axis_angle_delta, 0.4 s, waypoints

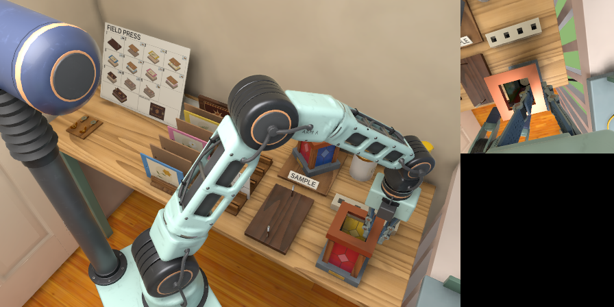R 520 -134 1010, 0 -1 -100, 45 -89 0, 23. Base. Camera -24 -373 1846, 34 59 -73, 85 -53 -3

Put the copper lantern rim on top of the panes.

position: 0.1 0.1 -1.5; rotation: 0.93 0.32 -0.20 0.1; gripper: 0.0
base: 0.0 0.0 0.0
